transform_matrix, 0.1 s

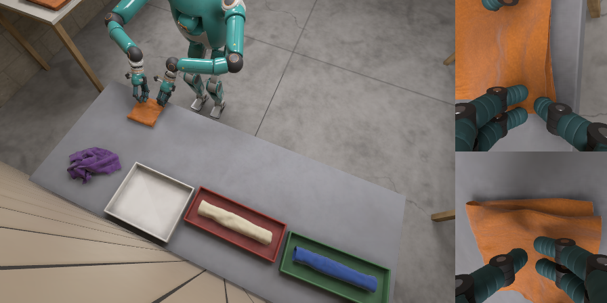R 647 -41 47, 49 18 -85, -87 0 -50, 6, tips 0 -12 145, 12 11 146, -12 11 147. L 604 62 25, 48 -17 -86, -87 1 -49, 5, tips 0 11 145, 12 -11 147, -12 -10 146. Base. Camera 1179 698 1116, -39 -16 -91, -42 91 2
right matrix: 0.091 -0.866 0.492 0.647 -0.983 0.002 0.184 -0.041 -0.160 -0.501 -0.851 0.047; gripper: 0.006; thumb: 0.000 -0.012 0.145; index: 0.012 0.011 0.146; middle: -0.012 0.011 0.147
left matrix: -0.091 -0.871 0.482 0.604 -0.985 0.008 -0.172 0.062 0.146 -0.491 -0.859 0.025; gripper: 0.005; thumb: 0.000 0.011 0.145; index: 0.012 -0.011 0.147; middle: -0.012 -0.010 0.146
base: 0.000 0.000 0.000

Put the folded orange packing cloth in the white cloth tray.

right matrix: 0.091 -0.866 0.492 0.647 -0.983 0.002 0.184 -0.041 -0.161 -0.501 -0.851 0.047; gripper: 0.005; middle: -0.012 0.011 0.146
left matrix: -0.091 -0.871 0.482 0.604 -0.985 0.008 -0.172 0.062 0.146 -0.491 -0.859 0.026; gripper: 0.008; thumb: 0.000 0.014 0.146; index: 0.012 -0.011 0.146; middle: -0.012 -0.011 0.146
